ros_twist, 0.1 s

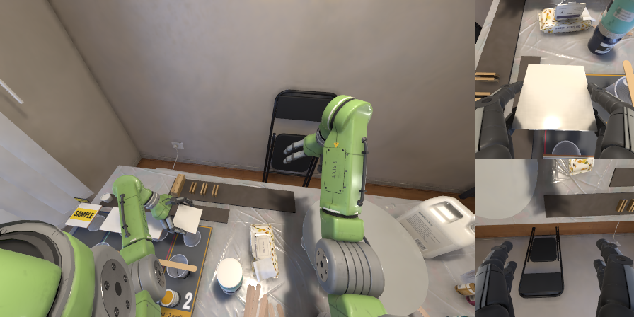R 553 -170 382, 34 2 -94, 0 100 2, 126, tips 18 -74 147, 18 74 147, -18 74 147, -18 -74 147. L 380 267 135, 0 -59 -81, -100 0 0, 94, tips 18 56 147, 18 -54 147, -18 -40 145, -18 42 145. Base. Camera 110 12 856, 65 9 -75, 14 -99 0

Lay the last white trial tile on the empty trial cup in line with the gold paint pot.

right_twist: {linear: {x: 0.000, y: 0.000, z: 0.000}, angular: {x: 0.00, y: 0.00, z: 0.00}}
right_gripper: {position: 0.126}
right_thumb: {thumb_x: 0.000, thumb_y: 0.000, thumb_z: 0.000}
right_index: {index_x: 0.000, index_y: 0.000, index_z: 0.000}
right_middle: {middle_x: 0.000, middle_y: 0.000, middle_z: 0.000}
right_ring: {ring_x: 0.000, ring_y: 0.000, ring_z: 0.000}
left_twist: {linear: {x: -0.093, y: -0.025, z: -0.064}, angular: {x: -0.63, y: 0.00, z: 0.01}}
left_gripper: {position: 0.080}
left_thumb: {thumb_x: 0.000, thumb_y: 0.000, thumb_z: 0.000}
left_index: {index_x: 0.000, index_y: 0.000, index_z: 0.000}
left_middle: {middle_x: 0.000, middle_y: 0.000, middle_z: 0.000}
left_ring: {ring_x: 0.000, ring_y: 0.000, ring_z: 0.000}
cmd_vel: {linear: {x: 0.000, y: 0.000}, angular: {z: 0.00}}
